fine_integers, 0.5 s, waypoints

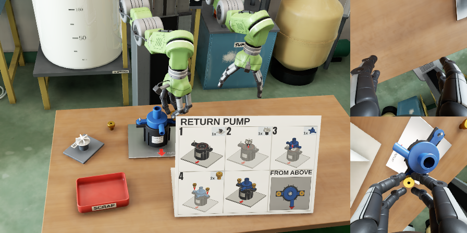R 596 -183 998, 0 0 -100, -93 -36 0, 10, tips 19 -13 147, 18 13 147, -18 12 146, -18 -12 146. L 521 102 986, 2 -11 -99, -57 -82 8, 126, tips 18 74 147, 18 -74 147, -18 -74 147, -18 74 147. Base. Camera 1516 -556 1833, -70 29 -65, 33 94 5
59558,-18259,99762,25900,-17705,-31,977,1872,-1307,14653,1842,1270,14651,-1842,1248,14635,-1842,-1249,14632,52090,10191,98623,29039,-8997,801,12610,1842,7400,14657,1842,-7409,14653,-1842,-7409,14653,-1842,7408,14653,0,0,0

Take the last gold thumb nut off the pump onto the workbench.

59595,-18327,99807,11548,-29190,-29,1234,1799,-1482,14620,1842,1370,14651,-1842,1438,14599,-1842,-1333,14641,52104,10184,98602,29043,-8999,811,12610,1842,7402,14656,1842,-7410,14652,-1842,-7410,14652,-1842,7410,14652,5,6,0
